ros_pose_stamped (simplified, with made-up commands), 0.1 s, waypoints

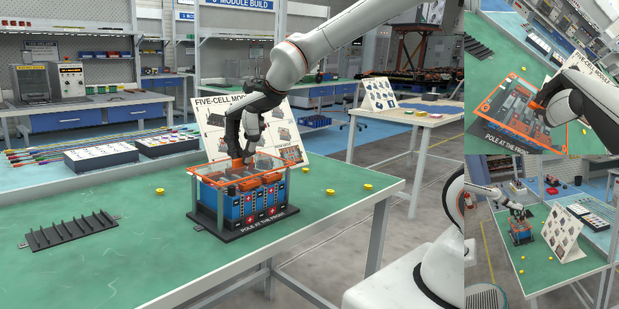R 576 102 164, 3 -1 -100, 100 5 3, 6, tips 22 52 176, 35 80 178, 9 81 178, -14 60 80, -31 60 72. Base. Camera -107 625 438, 78 -56 -30, -58 -81 1
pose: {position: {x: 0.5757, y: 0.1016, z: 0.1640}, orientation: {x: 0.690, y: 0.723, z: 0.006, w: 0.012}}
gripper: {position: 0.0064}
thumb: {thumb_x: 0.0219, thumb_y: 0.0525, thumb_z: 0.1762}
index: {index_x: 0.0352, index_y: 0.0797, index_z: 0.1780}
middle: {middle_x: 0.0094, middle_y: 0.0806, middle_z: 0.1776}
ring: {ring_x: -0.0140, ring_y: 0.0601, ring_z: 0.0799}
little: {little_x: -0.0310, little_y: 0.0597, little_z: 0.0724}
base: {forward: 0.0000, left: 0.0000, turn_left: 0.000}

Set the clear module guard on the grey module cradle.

pose: {position: {x: 0.5755, y: 0.1014, z: 0.1614}, orientation: {x: 0.689, y: 0.725, z: 0.003, w: 0.010}}
gripper: {position: 0.0000}
thumb: {thumb_x: 0.0266, thumb_y: 0.0901, thumb_z: 0.1588}
index: {index_x: 0.0300, index_y: 0.0595, index_z: 0.1697}
middle: {middle_x: 0.0071, middle_y: 0.0608, middle_z: 0.1673}
ring: {ring_x: -0.0141, ring_y: 0.0604, ring_z: 0.0795}
little: {little_x: -0.0303, little_y: 0.0593, little_z: 0.0727}
base: {forward: -0.0006, left: -0.0005, turn_left: 0.000}
